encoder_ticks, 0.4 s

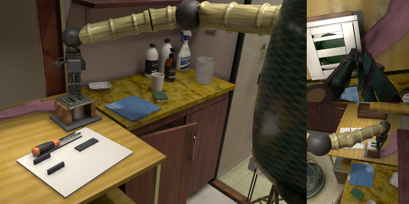R joints 86 15 75 52 97 74 163, 976 -68 120, 1 2 -100, 80 -60 0, 14. Torso joints 818. Base. Camera 61 724 635, 48 -76 -43, -83 -56 6
3027,2220,2903,2645,3154,2887,3907,14,818,0,0,2048

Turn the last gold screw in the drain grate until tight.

3027,2224,2906,2660,3148,2892,3619,14,818,0,0,2048
